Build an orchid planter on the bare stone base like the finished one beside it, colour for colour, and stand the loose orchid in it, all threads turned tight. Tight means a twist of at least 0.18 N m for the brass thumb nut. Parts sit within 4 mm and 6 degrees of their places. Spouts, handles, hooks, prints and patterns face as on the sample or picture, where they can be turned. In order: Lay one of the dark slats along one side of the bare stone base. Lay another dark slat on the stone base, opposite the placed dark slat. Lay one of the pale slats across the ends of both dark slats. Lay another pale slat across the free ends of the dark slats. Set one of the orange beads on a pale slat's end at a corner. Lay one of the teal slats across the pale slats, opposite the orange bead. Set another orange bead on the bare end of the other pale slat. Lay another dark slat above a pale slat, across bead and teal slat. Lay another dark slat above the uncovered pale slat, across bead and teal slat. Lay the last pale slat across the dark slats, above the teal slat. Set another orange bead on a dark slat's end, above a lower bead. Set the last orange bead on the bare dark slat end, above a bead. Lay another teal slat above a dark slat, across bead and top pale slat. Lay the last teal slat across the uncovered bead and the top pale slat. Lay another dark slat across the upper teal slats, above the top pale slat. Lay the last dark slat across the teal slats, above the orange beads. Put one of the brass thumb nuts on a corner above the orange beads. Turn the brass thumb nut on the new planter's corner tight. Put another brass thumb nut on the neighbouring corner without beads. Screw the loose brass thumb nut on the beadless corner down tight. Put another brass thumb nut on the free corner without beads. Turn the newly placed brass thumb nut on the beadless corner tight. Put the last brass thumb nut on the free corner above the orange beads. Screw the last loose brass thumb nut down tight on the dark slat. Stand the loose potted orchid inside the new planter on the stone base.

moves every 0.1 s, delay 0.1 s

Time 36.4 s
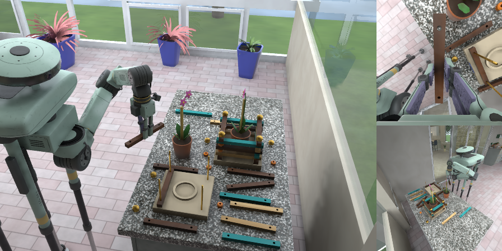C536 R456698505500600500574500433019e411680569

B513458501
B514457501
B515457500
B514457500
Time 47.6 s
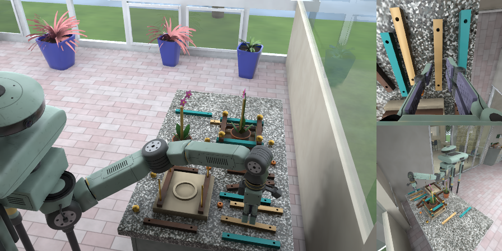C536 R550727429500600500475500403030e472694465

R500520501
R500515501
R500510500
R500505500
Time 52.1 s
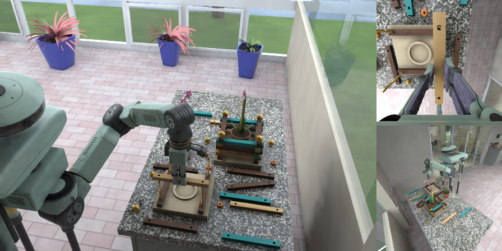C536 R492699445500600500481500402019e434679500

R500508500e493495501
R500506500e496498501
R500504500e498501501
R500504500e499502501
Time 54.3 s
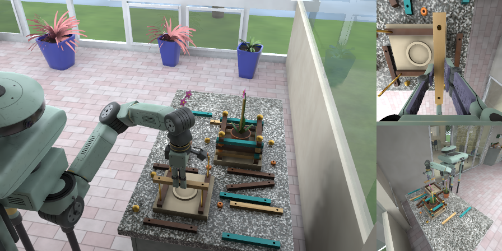C536 R492702445500600500481500402019e431678500

R499501500
R499502500
R500503500
hold
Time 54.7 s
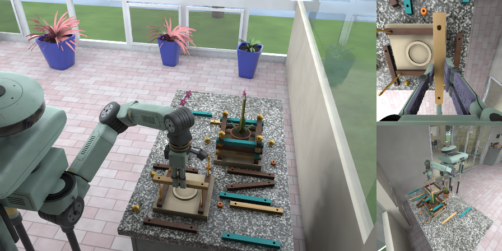C536 R492702445500600500481500402019e431678501

R500501500
hold
hold
hold
R500490500
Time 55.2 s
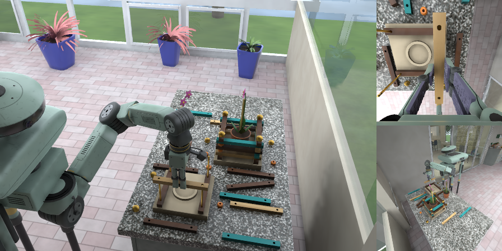C536 R492703445500600500481500402019e431678501

R501482498
R505485487
R509495478
R507500483
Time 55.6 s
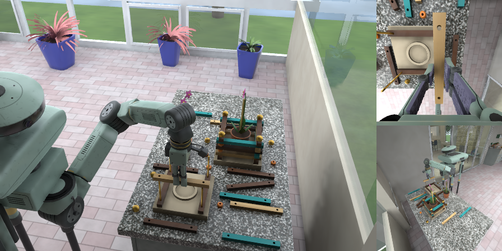C536 R493698443500600500481500402019e432675498

hold
hold
hold
R497501508
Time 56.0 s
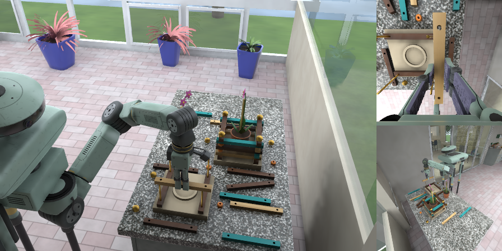C536 R494698439500600500481500402019e435674496

R494501516
R493501517
R495502511
R498504505
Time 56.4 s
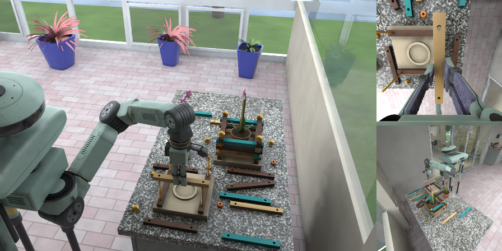C536 R493698444500600500481500402019e432675499

R500506501
R500507500
R500508500
R500507500
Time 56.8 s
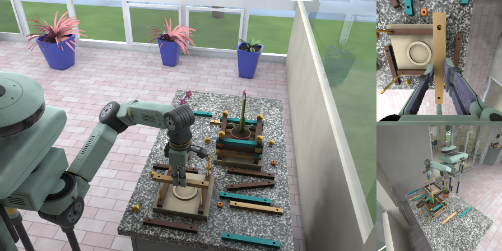C536 R492701445500600500481500402019e431677500

R500505500
R500503500
R500502500
hold
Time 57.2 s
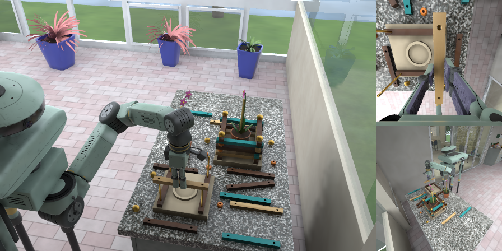C536 R492703445501600500481500402019e431678501

hold
R500499501
R500497501
hold
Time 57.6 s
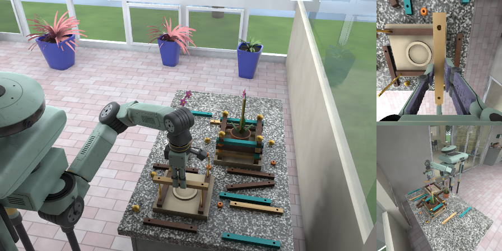C536 R492702445500600500481500402019e430678501

R500499500500499500500
R500501500
R500502500
R500503500
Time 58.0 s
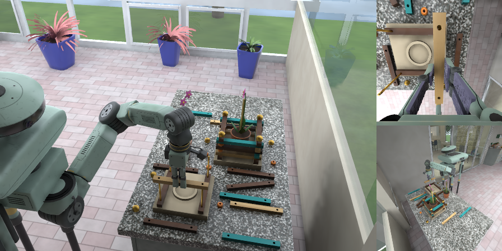C536 R492702445500600500482500402019e431677500

hold
R500501500
hold
hold
R500511500
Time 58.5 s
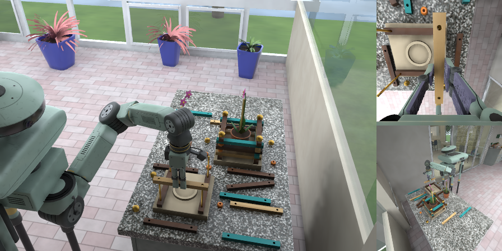C536 R492703445500600500482500402019e431678501

R500522500
R500526500
R500526500
R500526500
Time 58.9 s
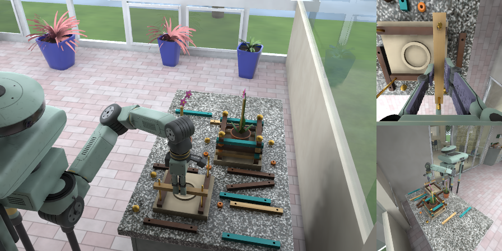C536 R492712445500600500482500402019e430681503

R500526500
R500525500
R500523500
R500516500
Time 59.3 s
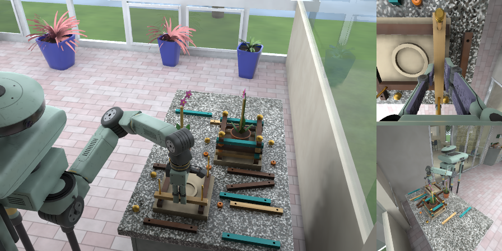C536 R492723445500600500482500402019e430686505

R500508500
R500503500
hold
hold
R500500500500500500516
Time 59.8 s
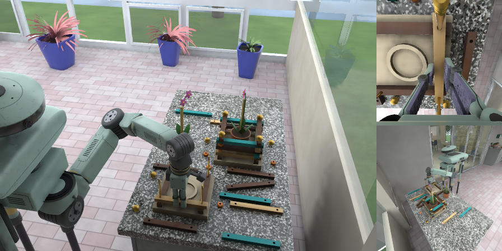C536 R492726445500600500482500402019e430689506

hold
hold
hold
hold
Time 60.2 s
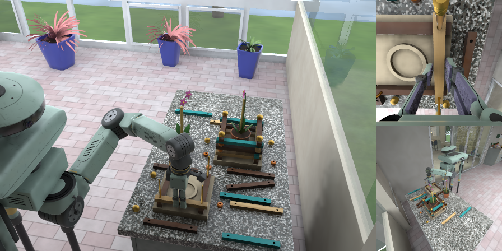C536 R492726445500600500482500402029e430689506

hold
R500497500
R500490500
R498481500
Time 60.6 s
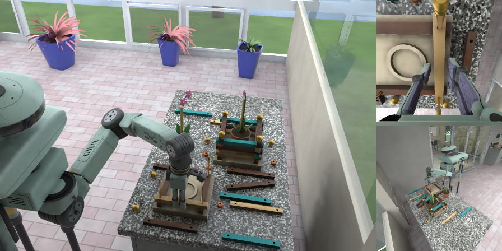C536 R492726445500600500482500402035e430688506

R496473500
R490467501
R481464502
R472466504
